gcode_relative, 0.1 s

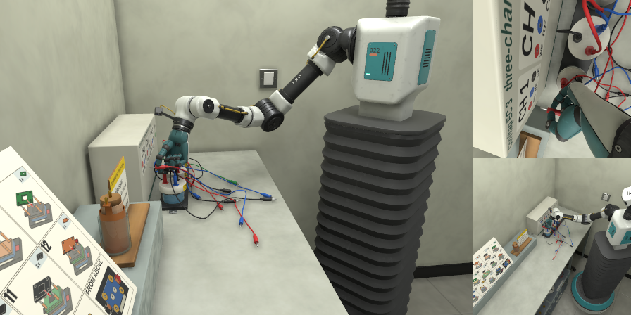R 588 -423 146, 89 34 -31, -25 -21 -94, 0, tips 17 40 109, 18 59 111, 6 46 62, -10 44 56, -22 42 51. Base. Camera 1129 409 512, -69 -65 -33, -68 73 0

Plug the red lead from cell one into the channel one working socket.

G91 G1 X0.5 Y-2.0 Z1.1 A0.4 B0.3 C-0.1 S0.3
